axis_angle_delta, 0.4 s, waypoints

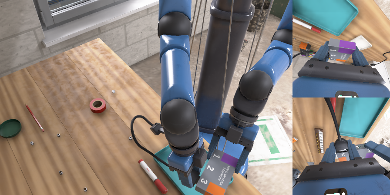R 634 -19 1009, 3 23 -97, -97 25 3, 39. L 564 59 1006, 48 -12 -87, 25 97 1, 70. Base. Camera 991 -23 1683, -64 -21 -74, -30 96 -1

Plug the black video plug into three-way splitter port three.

right position: 0.2 1.2 0.1; rotation: 0.83 -0.56 0.04 1.0; gripper: 3.0
left position: -0.3 -1.0 0.1; rotation: -0.28 0.02 -0.96 4.1; gripper: 6.0
base: 0.0 0.0 0.0
